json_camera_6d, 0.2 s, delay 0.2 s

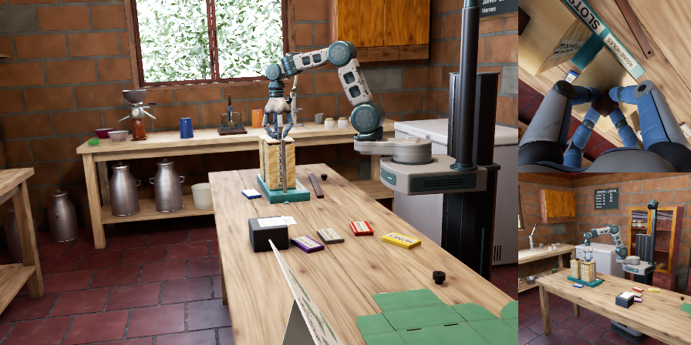R 82 -162 2004, 5 97 23, 14 22 -97, 24, tips 0 -22 156, 23 0 156, 0 22 156, -21 0 156. Base. Camera 567, -5 -97 -22
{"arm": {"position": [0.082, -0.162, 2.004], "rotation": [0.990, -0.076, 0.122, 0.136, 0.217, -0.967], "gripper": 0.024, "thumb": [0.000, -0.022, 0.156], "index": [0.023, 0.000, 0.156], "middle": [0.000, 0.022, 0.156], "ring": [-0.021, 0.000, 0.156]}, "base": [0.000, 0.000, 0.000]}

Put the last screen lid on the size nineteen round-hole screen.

{"arm": {"position": [0.081, -0.150, 2.006], "rotation": [0.990, -0.076, 0.123, 0.137, 0.218, -0.966], "gripper": 0.009, "thumb": [0.000, -0.003, 0.146], "index": [-0.008, 0.002, 0.137], "middle": [0.000, -0.010, 0.136], "ring": [0.011, 0.002, 0.135]}, "base": [0.000, 0.000, 0.000]}
